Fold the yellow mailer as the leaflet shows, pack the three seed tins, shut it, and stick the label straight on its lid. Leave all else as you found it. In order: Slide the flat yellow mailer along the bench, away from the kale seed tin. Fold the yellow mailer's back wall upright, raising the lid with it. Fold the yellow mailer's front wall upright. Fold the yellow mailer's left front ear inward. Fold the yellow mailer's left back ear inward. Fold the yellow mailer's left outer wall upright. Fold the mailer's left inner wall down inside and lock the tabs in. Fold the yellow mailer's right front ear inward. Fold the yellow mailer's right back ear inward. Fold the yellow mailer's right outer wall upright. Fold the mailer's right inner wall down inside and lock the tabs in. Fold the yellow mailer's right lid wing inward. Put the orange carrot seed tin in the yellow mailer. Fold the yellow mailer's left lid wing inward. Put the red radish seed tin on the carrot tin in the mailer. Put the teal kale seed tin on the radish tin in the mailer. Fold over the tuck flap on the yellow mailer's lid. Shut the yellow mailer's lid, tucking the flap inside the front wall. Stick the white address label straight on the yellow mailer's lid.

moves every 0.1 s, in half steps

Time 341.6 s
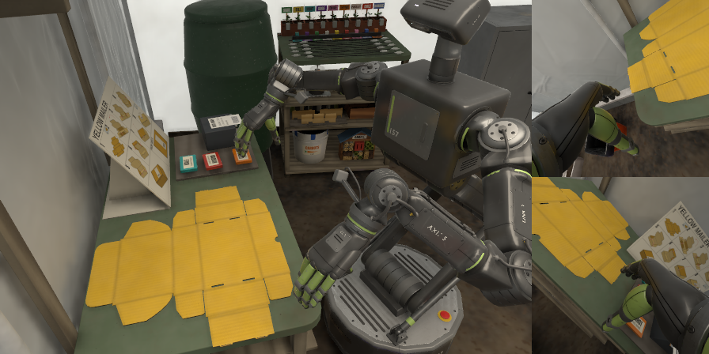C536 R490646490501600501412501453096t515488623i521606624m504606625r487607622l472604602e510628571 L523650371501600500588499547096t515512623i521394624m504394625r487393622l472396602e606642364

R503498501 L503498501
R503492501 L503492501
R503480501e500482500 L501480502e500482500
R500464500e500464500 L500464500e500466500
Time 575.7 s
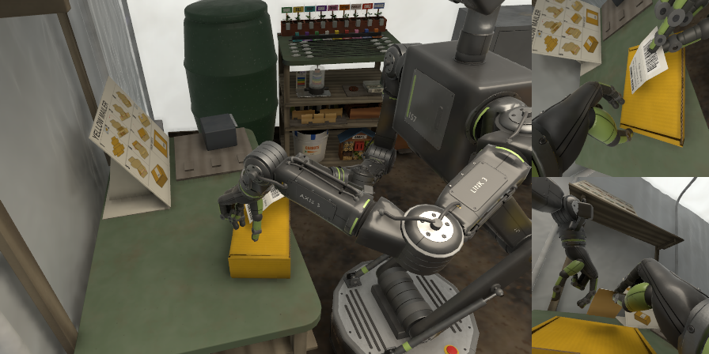C536 R502638433411529466463410523000t514539624i517549625m506545563r490543556l478542551e586673509 L483648405499598478559483421049t515485624i524420625m506421625r490460567l478461559e558608357

R496486488500526500500t504507498i501496499e479492452
R498490494500518500500m500499502r500499501l501499501e483494468
R499494498r500499502e490496485
Rm500499502l501499502
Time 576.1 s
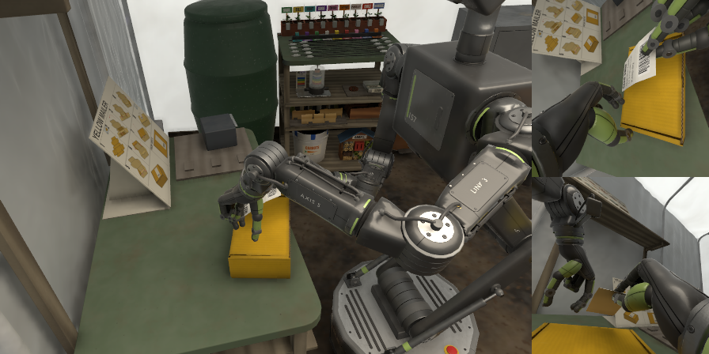C536 R501637431407529479466410527000t515539625i517550625m506545564r490542557l479541552e582672502 L483648405499597478559482421049t515485624i524420625m506421625r490460567l478461559e558608357

hold
hold
L501498502
R501500502500502500500
R497512502504506499500e486498500
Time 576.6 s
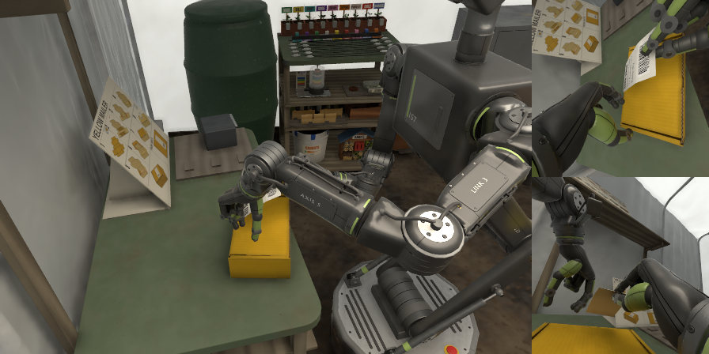C536 R501637431406529479466410528000t515539624i517550625m506544565r490542558l479541553e582672502 L483648405499597478559482421049t515485624i524420625m506421625r490460567l478461559e558608357

R493526500509510499500e471496503
R491532501510510500500e465494505
R494530502506508501500e469494507 L500498507
R499526503503504501500e476496507 L503502529
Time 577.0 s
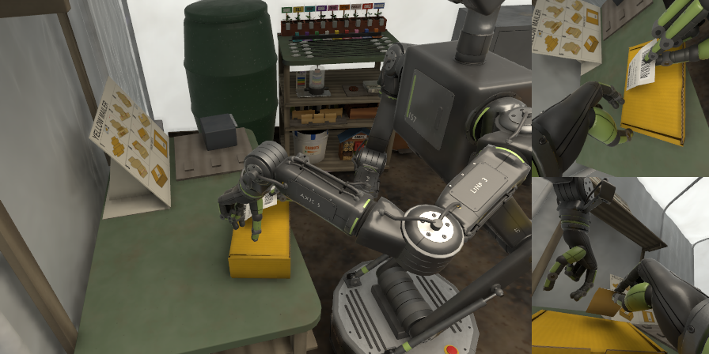C536 R499643431405530487468408525000t515539624i517550625m506544565r490542558l479541553e576670503 L483648406499597478559482421049t515485624i524420625m506421625r490460567l478461559e558608357

R504524502502502499500e484498509 L505510553
R511526502e487498509 L507516559
R516530501e494498509 L508518553
R513532501 L505516545
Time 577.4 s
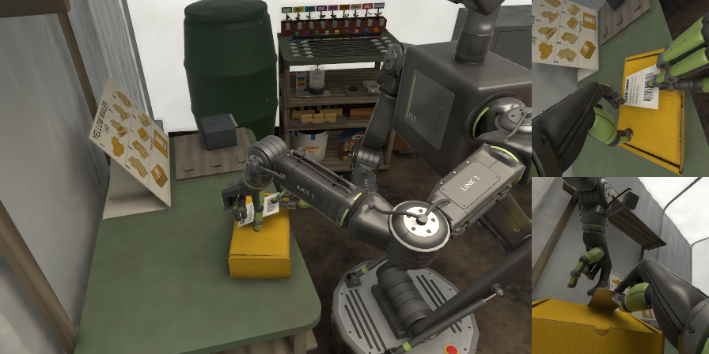C536 R501650431405530488468408524000t515539624i517550625m506544565r490542558l479541553e573670505 L483651416499597477559482421049t515485624i524420625m506421625r490460567l478461559e554610362

R512530499 L505514538
R508518502 L503510522
hold
hold
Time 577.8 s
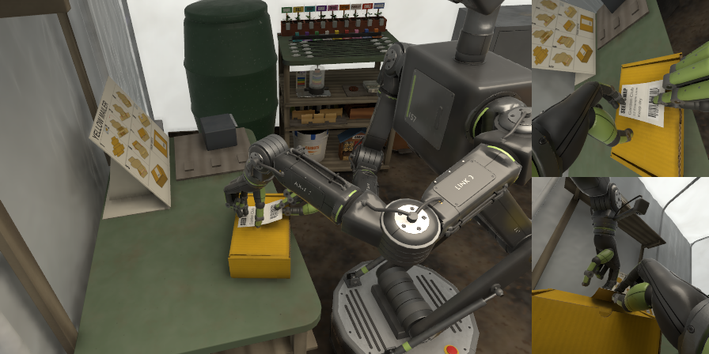C536 R502654431405530488468408524000t515539624i517550625m506544565r490542558l479541553e574670506 L484653422499597477559482421049t515485624i524420625m506421625r490460567l478461559e553611365

hold
L501506502
L502516503
L502518503
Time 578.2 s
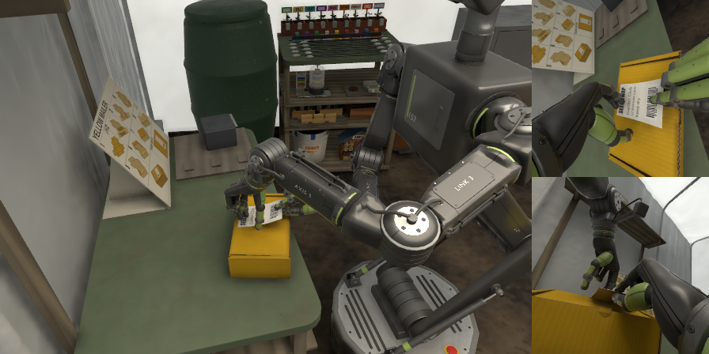C536 R502654431405530488468408524000t515539624i517550625m506544565r490542558l479541553e574670506 L484656422499597477559482421049t515485624i524420625m506421625r490460567l478461559e553612365

L499512503
L501512502
L503516501i500499501
hold
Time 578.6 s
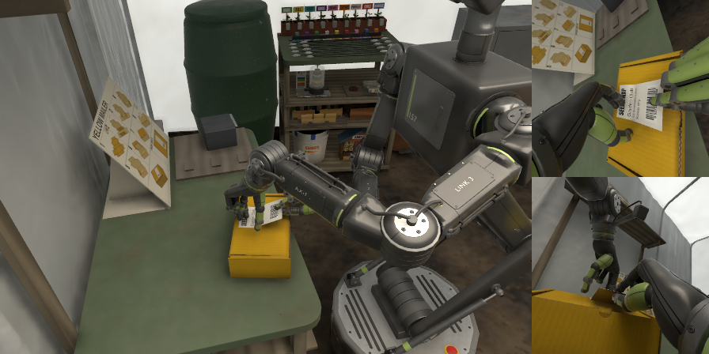C536 R502654431405530488468408524000t515539625i517550625m506544565r490542558l479541553e574670506 L483657423498598479559484421048t515485624i523424624m506421625r490460567l478461559e553613365

Li500496501
hold
Li501494501
Rt502505499i500496499m500500501 L502514496
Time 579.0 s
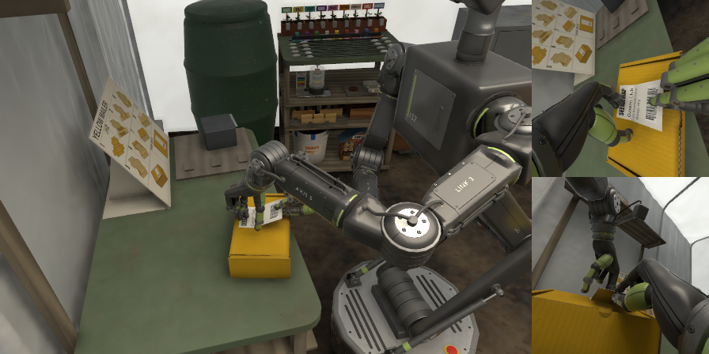C536 R502654431405530488468408524000t515539625i517550625m506544565r490542558l479541553e574670505 L483657423498598479559484421048t515485624i523424625m506421625r490460567l478461559e553613365

Rt501502500i500499500m500500501 Li501493501
R500496500t500499500i500501500m500500499 Li501492501
R500496500t500497500i500504501m500500499
Rt501495499i500505500 Li501491501
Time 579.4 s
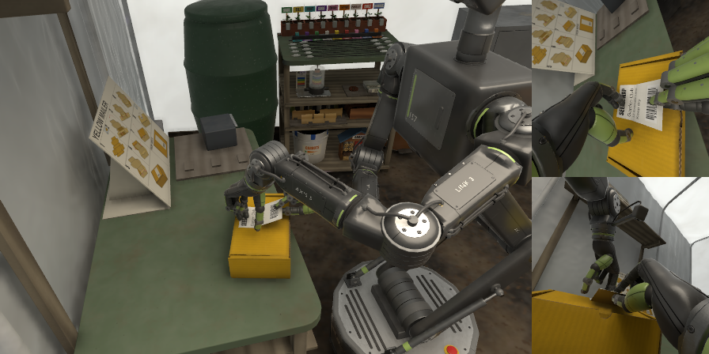C536 R502654431405530488468408524000t514536625i517552626m506544565r490542558l479541553e574670505 L483657422498598479559484421048t515485624i524424625m506421625r490460567l478461559e553613365

R501496502t501487499i498515500m500499504r500500502l500499502 Li501490502
Rt501487499i498512500m500500506l501498503
R503496501t501489499m500500506r500497504l501498503 Li501489501
R502496499t502494499m500500505r500498504l500499503 Li501488501
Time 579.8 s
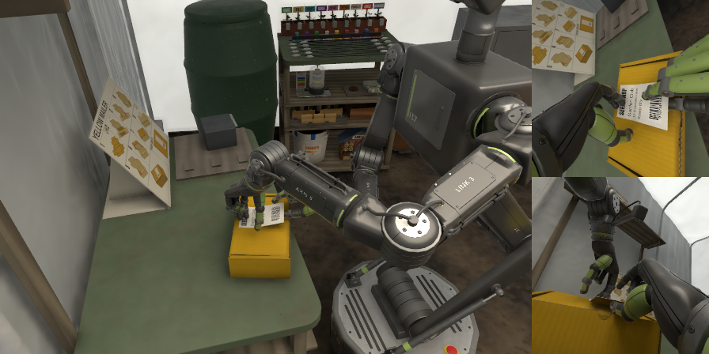C536 R502653432405530489468408524016t513523624i515565626m506544571r490540562l479539556e574670505 L483657422498598479559484421048t515485624i524424626m506421625r490460567l478461559e554613365

Rt503497500m500500502r500499505
Rt503498500m500500502r500500502l500500502 Li501487500
Rt503499501r500500502
Rt504500501l500500501 Li501486500
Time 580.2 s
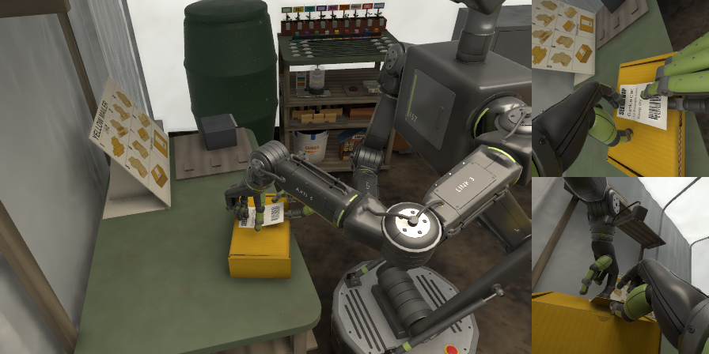C536 R502653431405530488468408524017t514523624i515565626m506543574r490540565l479538559e574670505 L483657422498598479559484421048t515485624i524423625m506421625r490460567l478461559e554613365

Rt504501501l500501501
hold
Rt502502500 Li501486500
hold
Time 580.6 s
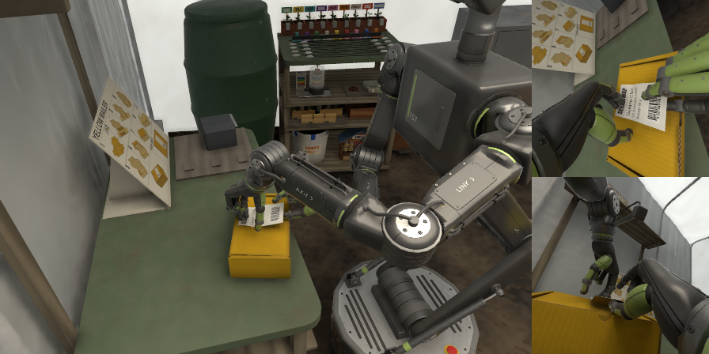C536 R503653431405530488468408524015t516524624i515565626m506543574r490540566l478539559e574670505 L484657422498598479559484421049t515485624i524422625m506421625r490460567l478461559e554613365

Rt502502500
R498498501498500494500t501502500 Li501486500
R495496503498500487500t499503500
R492494506500500478500t498503500 Li501486500
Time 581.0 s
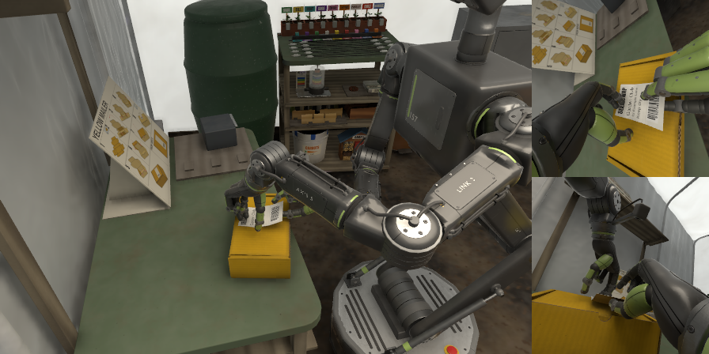C536 R502653431408536488462411524013t516527624i515565626m506543574r490540566l478539559e575670505 L484657422498598479559484421049t515485624i524421625m506421625r490460567l478461559e554613365

R487494506498500470500e500500490
R486494505498500465500e485496489 Li501485500
R486494505498502465500e475492485
R488494504499500464500e473488482 Li501485501
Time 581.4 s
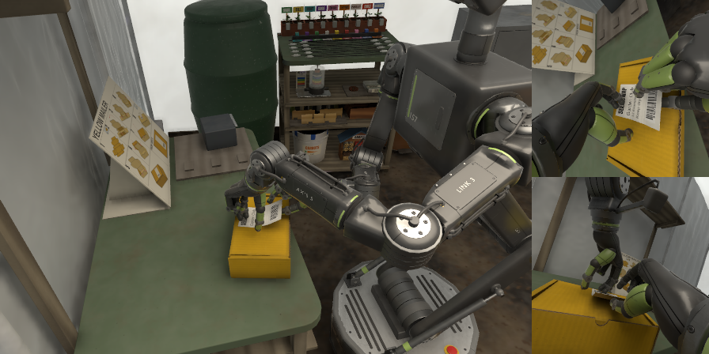C536 R500653432420558488441424526011t515528624i515565626m506543574r490540566l478539559e573670502 L484657422498598479559484421049t515485624i524421625m506421625r490460567l478461559e554614365

R488494504498500462500e469486483
R486494505498500465500e466484482
R486496505497500468500e464484483
R490498502497500475500e469486487
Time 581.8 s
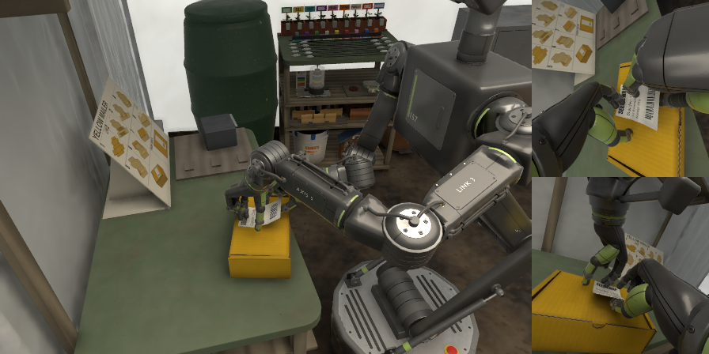C536 R498652432437576487423441526011t515528624i515565626m506543574r490540566l478539559e565666499 L484656422498598479559485421049t515485624i524422626m506421625r490460567l478461559e554613365

R494498502499500484500e477490492
R497498502500500493500 Li501484499
hold
hold
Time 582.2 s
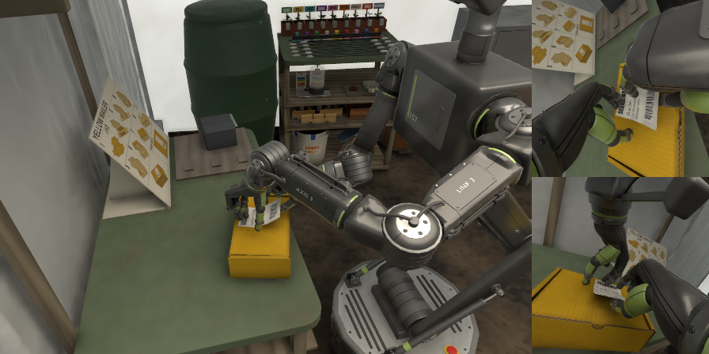C536 R498652432441579486421445526011t515528624i515565626m506543574r490540566l478539559e562665498 L484656422498598479559484421049t515485624i524421625m506421625r490460567l478461559e554613365

hold
Li501484499
R497502502
Li501484500
hold
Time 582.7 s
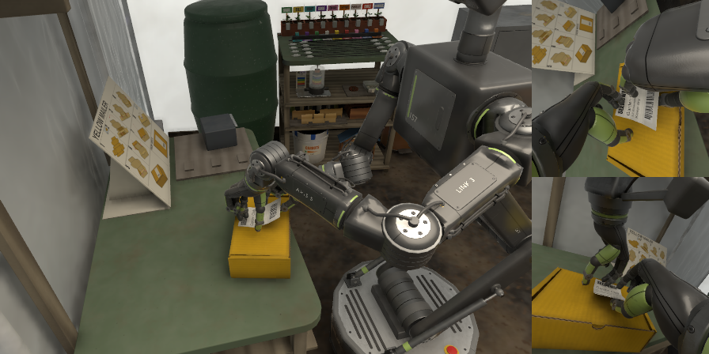C536 R498653432441579486421445526011t515528624i515565626m506543574r490540566l478539559e562665498 L484657422498598479559484421049t515485624i524421625m506421625r490460567l478461559e554614365

hold
R501500502
R507500503e492496506
R508500502e486494507
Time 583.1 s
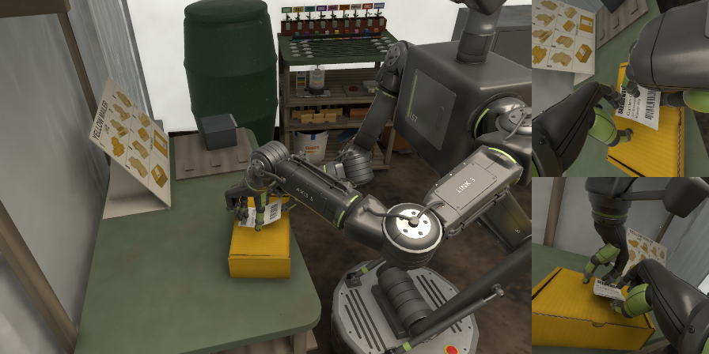C536 R499653432441579487421445526011t515528624i515565626m506543574r490540566l478539559e562665498 L484656422498598479559484421050t515485624i524420625m506421625r490460567l478461559e554613365

R508502502e487494506
R508502502e489496505
R508502502e487496506
R508500502e486496505
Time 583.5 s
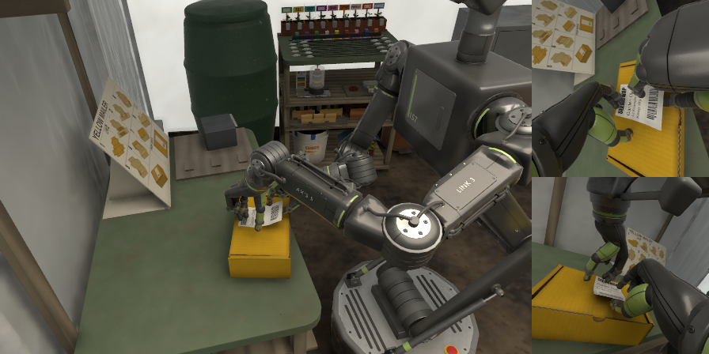C536 R501653432441579487421445526011t515528624i515565626m506543574r490540566l478539559e559664500 L484656422498598479559484421049t515485624i524420625m506421625r490460567l478461559e554613365

R510498500e488494504
R510498500e492496503
R508500502 Li501484500
R509500503 Li501484501
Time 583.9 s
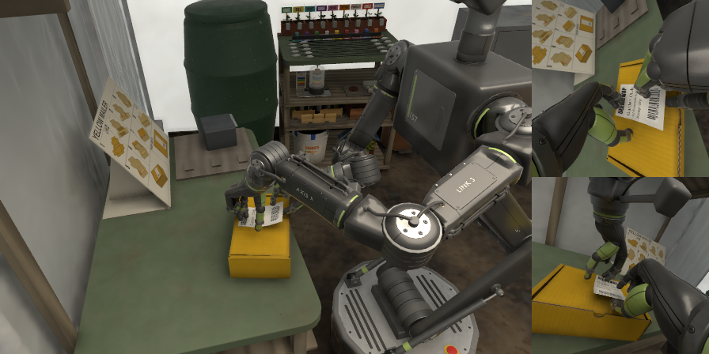C536 R503653432441579487421445526011t515528624i515565626m506543574r490540566l478539559e558663501 L484656422498598479559484421049t515485624i524420625m506421625r490460567l478461559e554613365

R511498502
R508498502 Li501485500
R508500502
R506500501 Li501484499
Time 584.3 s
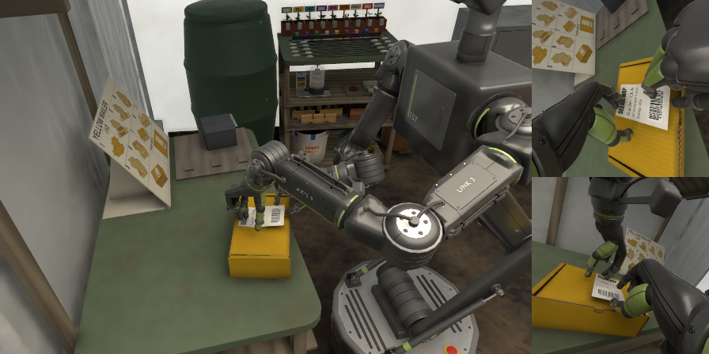C536 R506653432441579487421445526011t515528624i515565626m506543574r490540566l478539559e559664500 L484656422498598479559485421049t515485624i524421626m506421625r490460567l478461559e554613365

R503500501
hold
hold
hold
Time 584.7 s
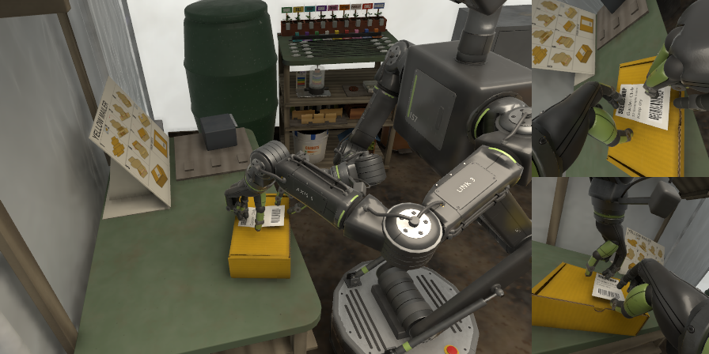C536 R506653432441579487421445526011t515528624i515565626m506543574r490540566l478539559e559664500 L484656422498598479559485421049t515485624i524421626m506421625r490460567l478461559e554613365

R498498508501494497500t500491500i500509500
R500496514499486496500
R503496522501478494500 Li502485499
R505496528500470493500
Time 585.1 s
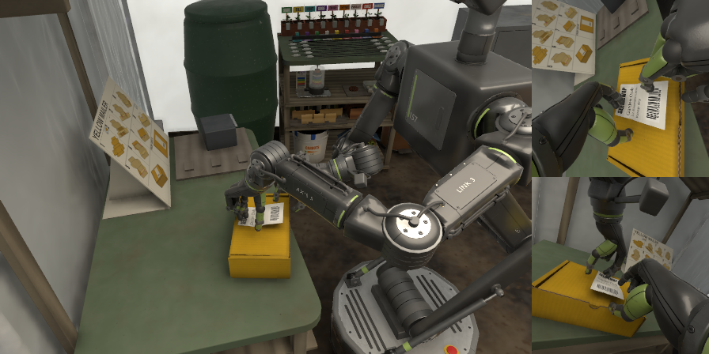C536 R507653435446581480416448516024t515520624i515574626m506544574r490540566l478539559e558665506 L484656422498598479559485421050t515485624i524420625m506421625r490460567l478461559e554613365

R506494533499466491500
R505492535499466491500e484492579
R504492534500464490500 Li501485500
R501494533500464490500
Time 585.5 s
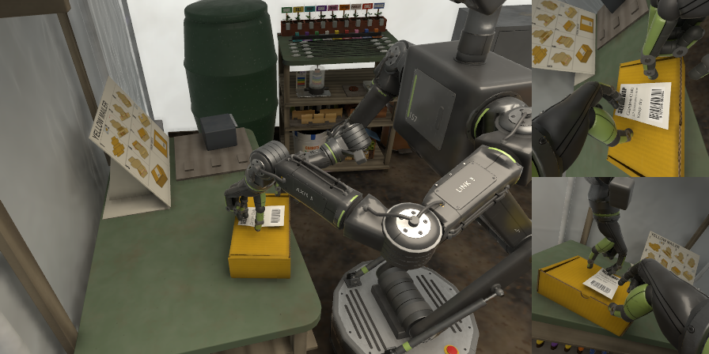C536 R508651441459585467412454492024t515519624i515574626m506544574r490540566l478539559e555663522 L483656422498598479559484421050t515485624i524420625m506421625r490460567l478461559e554613365

R498496536498466490500
R493500539494466487500
R485506542489468484500 Li501486500
R479510544485470481500
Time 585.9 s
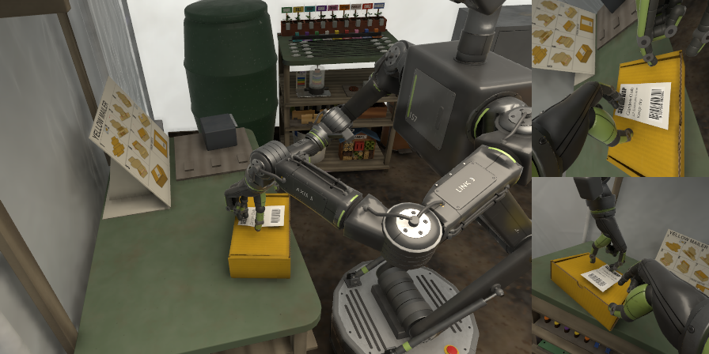C536 R507652449477586454412462473024t515519624i515574626m506544574r490540566l478539559e554657542 L484656422498598479559484421050t515485624i524420625m506421625r490460567l478461559e554613365

R474514543482472481500e502446598
R471516542482476481500
R473522538483480483500
R477528530485484486500
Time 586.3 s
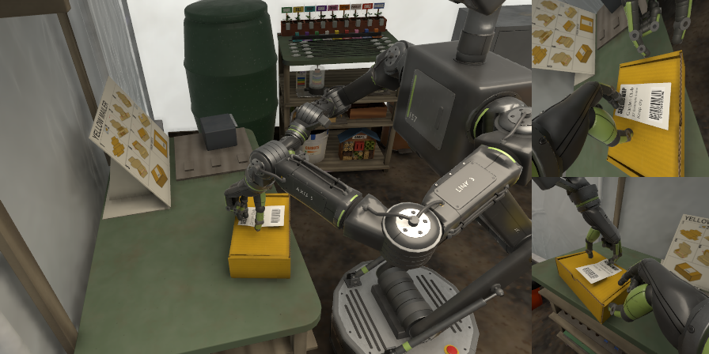C536 R502656457497581441413470462024t515519624i515574626m506544574r490540566l478539559e555646561 L483656422498598479559484421049t515485624i524421625m506421625r490460567l478461559e554614365

R487530516492490491500
R496530505
R500528500
R502522499
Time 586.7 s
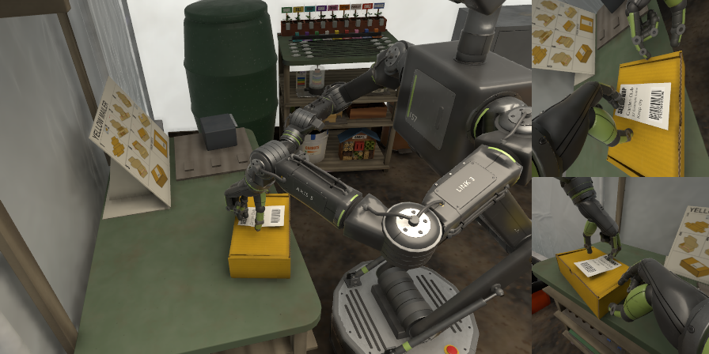C536 R501661458500579438413469460025t515519624i516574626m506544574r490540566l478539559e557644564 L484656422498598479559484421049t515485624i523420625m506421625r490460567l478461559e554613365

R500522500
Ri499499500
Li502486500
R499520498i498499499
L502518499
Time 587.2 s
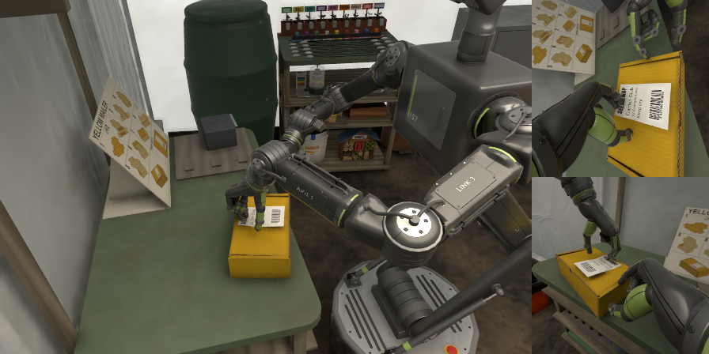C536 R501661459499578438414468461025t515519624i516576625m506544574r490540566l478539559e557644565 L484656422498598479559484421049t515485624i523420625m506421625r490460567l478461559e554614365

R499522498i497498500 L510518500
R499522498 L520518501
R499524498 L526518502i503488500
L527518501i504492500
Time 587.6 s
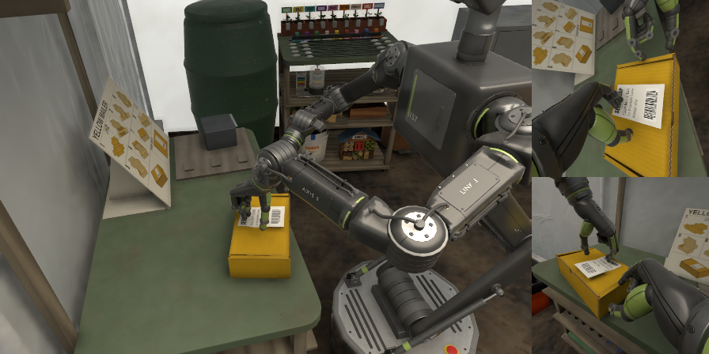C536 R501661458499578437414467461025t515519624i516575625m506544574r490540566l478539559e558644564 L487656422497598479560485421054t515485624i522412625m506421625r490460567l478461559e555614363

L526518499i504496500
Ri497498500 L528518498i504500500
L529516499i504504500
L528516498i504508501
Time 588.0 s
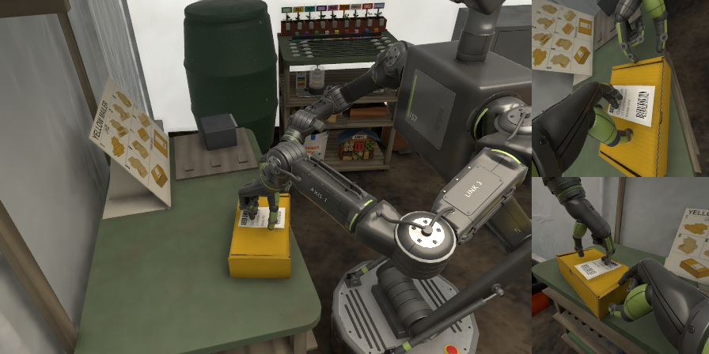C536 R501661458499578437414467461025t515519624i515575625m506544574r490540566l478539559e558645564 L492656423497598479560485421056t515486624i524408625m506421625r490460567l478461559e557615360

Li503511501
L509516496i503512501
L505516497i501512500
Li500512500
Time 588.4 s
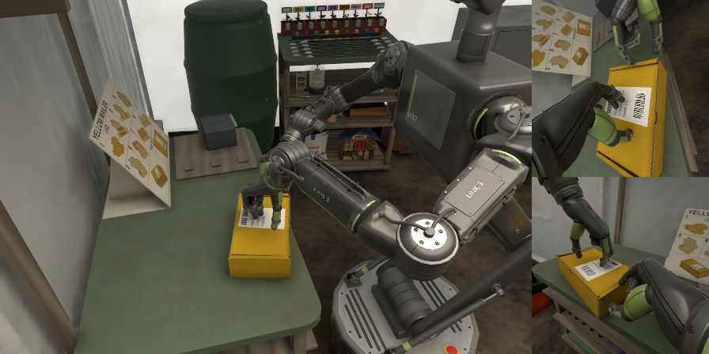C536 R501661458499578437414467461025t515519624i515575625m506544574r490540566l478539559e558645564 L493657423497598479559485421051t515486624i526417625m506421625r490460567l478461559e558615359

L505514494i499510500
Ri498497501 L513514491i499508500
L523514491
L529514489
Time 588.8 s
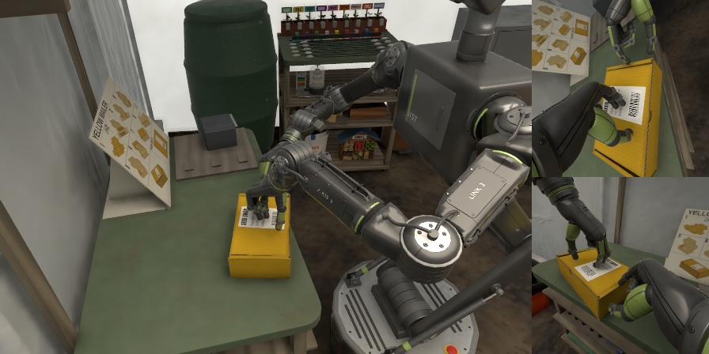C536 R501661458499578437414467461025t515519624i515574626m506544574r490540566l478539559e558644564 L497657422498598479559484421047t515486624i524426625m506421625r490460567l478461559e559615358

L530514491i500500501
L530514491i500498500
L531516493i500497500
Ri497498499 L533516494i501496500e514500485
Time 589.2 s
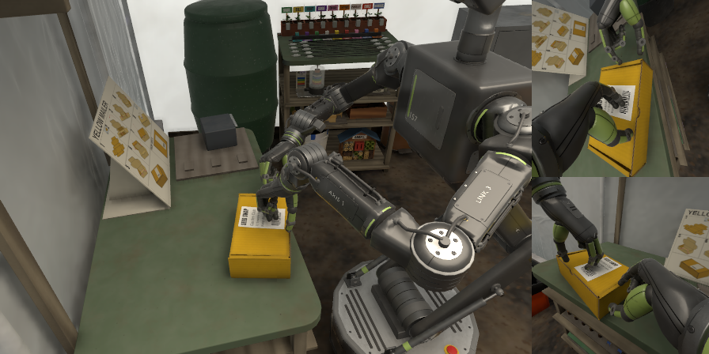C536 R501661458499578437414467461025t515519624i515574626m506544574r490540566l478539559e558644565 L503657422497598479559484421047t515485624i523425625m506421625r490460567l478461559e563616355

L531516496i501495501
L522514507i501495501
L511514519i502495501
L505514528i502494501
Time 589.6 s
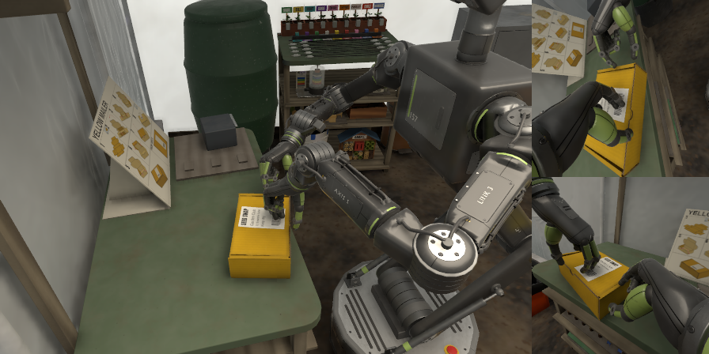C536 R501661458499578437414467461025t515519624i514574625m506544574r490540566l478539559e558644564 L506658424497598478560484421046t515485624i523427624m506421625r490460567l478461559e563616354

L502514530i503491501
L495512528i503488502
L489512522i503486502
Ri499498500 L480512514i502484502
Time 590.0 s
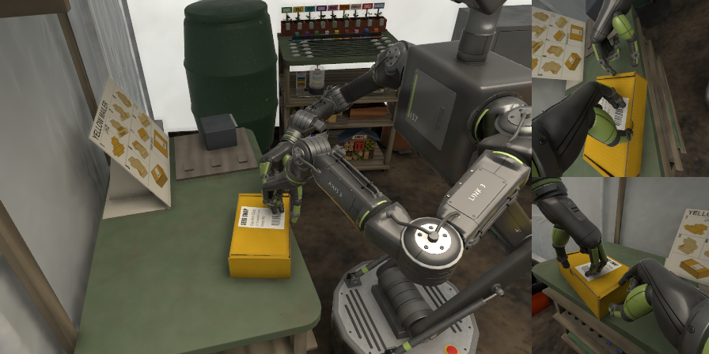C536 R501661458499578437414467461025t515519624i514575625m506544574r490540566l478539559e558644564 L505658429498598478559483421045t515485624i524429624m506421625r490460567l478461559e560616358

L472512505i502482501
L467512501499500498500i502480501
L466514500i501480501
L466514500i501481501
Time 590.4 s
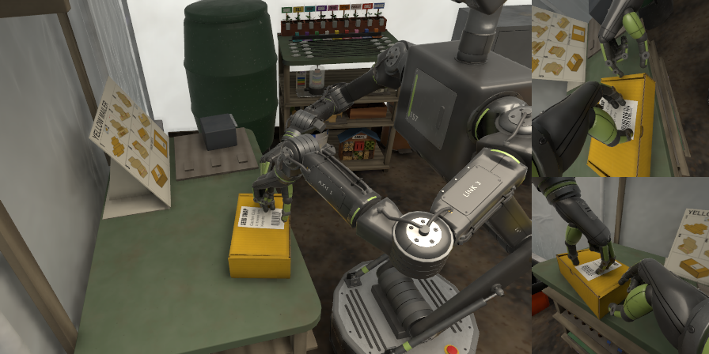C536 R501661458499578437414467461025t515519624i515575625m506544574r490540566l478539559e558644564 L499657430498598479559484420047t515485624i525424625m506421625r490460567l478461559e557616361

L466514497i500481500
L466516497i500481500
Ri499496500 L466516497i499483500
L466518497
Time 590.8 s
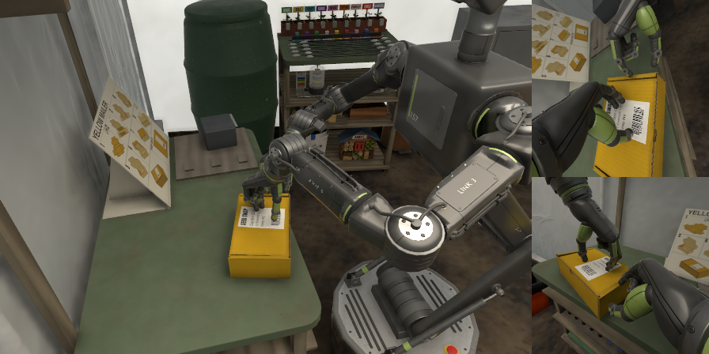C536 R501661458499578437414467461025t515519624i515575625m506544574r490540566l478539559e558644564 L493657431498598480558485420050t515485624i525418626m506421625r490460567l478461559e555615364

Ri498496500 L463518496i498486499
L465518495
L465520495i498488499
Ri498496499 L467518491i498490500
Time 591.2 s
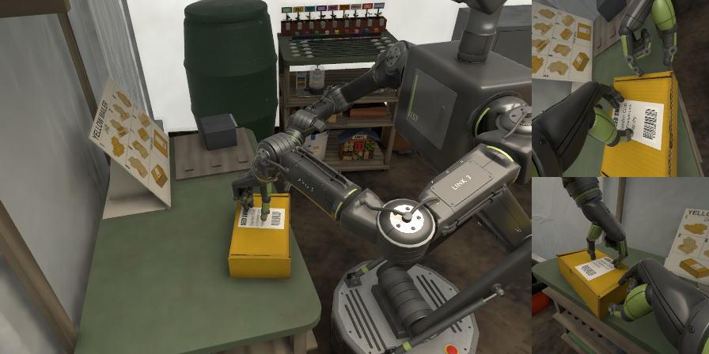C536 R501661458499578437414467461025t515519624i515575626m506544574r490540566l478539559e558645564 L486657431498598480558485420053t515486624i524414625m506421625r490460567l478461559e552615368

Ri498495499 L471518486i498493500
L478518476i498495501
L486520466i498498501
L493520459i497501501
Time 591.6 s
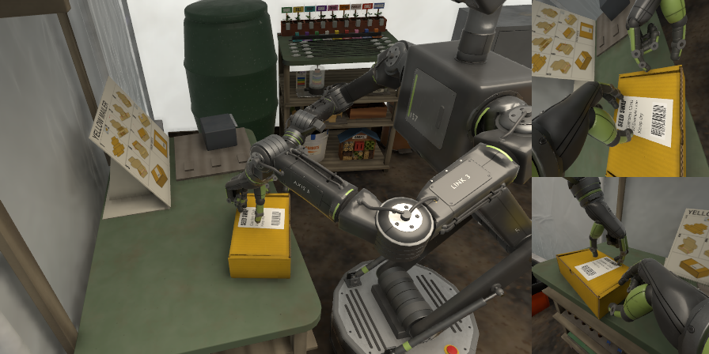C536 R501661458499578437414467461025t515519624i515575625m506544574r490540566l478539559e557645564 L483656428497598481558486420057t515486624i526406625m506421625r490460567l478461559e552614368

L495522455i496507501
L496522456i497512501e509494484
Ri498495500 L498522458i498516500
L499522457i498519500
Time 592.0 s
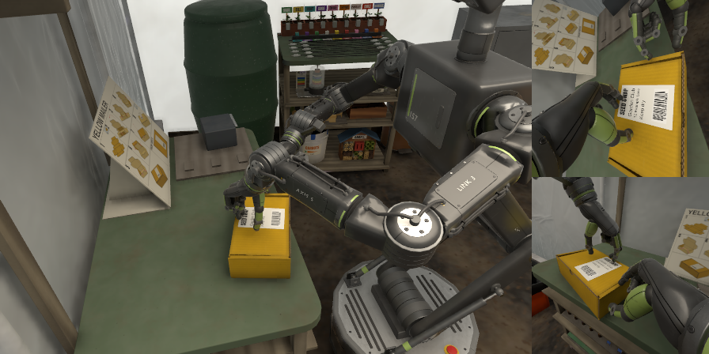C536 R501661458499578437414467461025t515519624i515574625m506544574r490540566l478539559e558644564 L483656422497598481558486420055t515486624i523410625m506421625r490460567l478461559e554614364

L502522457i499518500
L507520461i499516500
L513520466i500513499
L519518475
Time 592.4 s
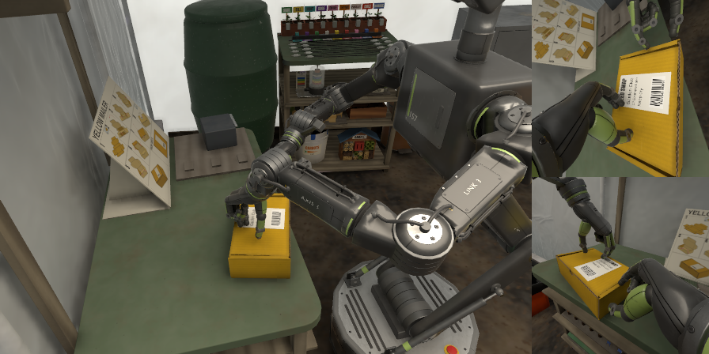C536 R501661458499578437414467461025t515519624i515574625m506544574r490540566l478539559e558644564 L485657416497598480559485421047t515486624i522426625m506421625r490460567l478461559e557614361

L527516483i501505500
R500526500 L530514491i501501501
L531514493i502498501
L533514494i502495501
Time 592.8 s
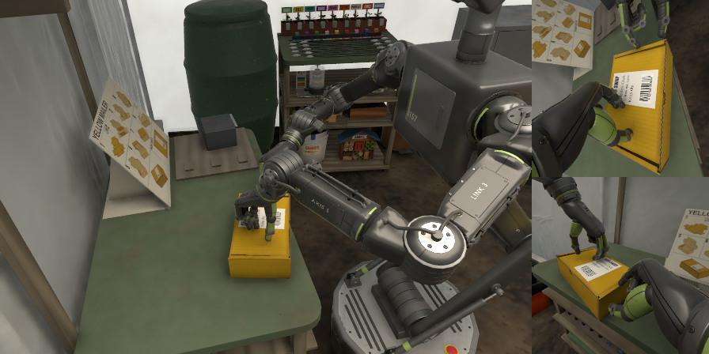C536 R501661458499578437414467461024t515519624i515574625m506544574r490540566l478539559e558644564 L490657414497598479559485421045t515485624i522429624m506421625r490460567l478461559e560614357

Ri498497500 L533514494i503494501
L533514494i503493501
L533514494i503493501
L534514496i503492501
